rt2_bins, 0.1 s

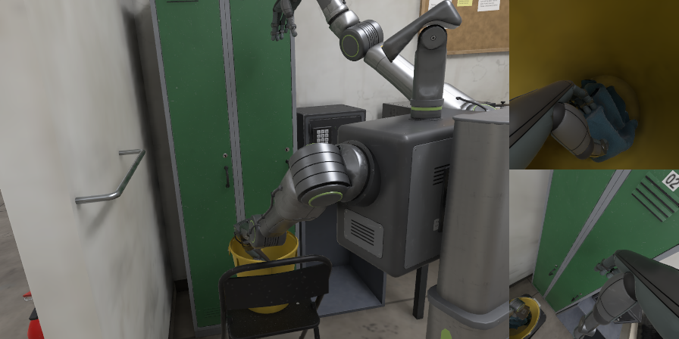R 708 -51 1508, 0 0 -100, 100 0 0, 114, tips 18 -13 147, 25 124 148, 5 125 149, -15 125 145, -33 123 122. L 672 148 526, -16 40 -90, -13 90 42, 66, tips 18 -14 148, 25 -97 149, 5 -97 149, -15 -98 145, -33 -101 130. Camera -438 673 1400, 86 -42 -29, -46 -89 -6

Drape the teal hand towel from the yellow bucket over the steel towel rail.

0 128 128 128 128 128 128 0 128 128 128 128 128 128 128 128 128 128 128 128 128 128 128 128 128 128 128 128 128 130 128 128 128 128 129 128 128 129 128 128 129 128 128 128 128
